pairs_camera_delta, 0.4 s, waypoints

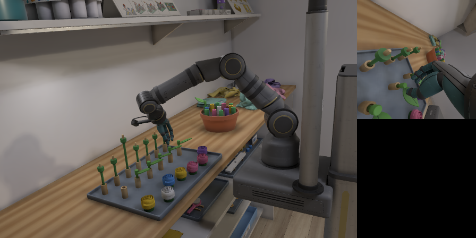R -38 84 1165, 31 92 24, 24 -32 92, 23, tips 13 22 105, 20 57 106, 6 57 105. Base. Camera 524, -8 -95 -30

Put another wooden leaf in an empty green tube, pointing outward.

position x=+2 y=+26 z=+8 rotation rx=-0.3 ry=-0.1 rz=-0.4 grip=-2 thumb thumb_x=+0 thumb_y=+2 thumb_z=+0 index index_x=+0 index_y=-3 index_z=+0 middle middle_x=+0 middle_y=-1 middle_z=+0 | base forward=+0 left=+0 turn_left=+0.0
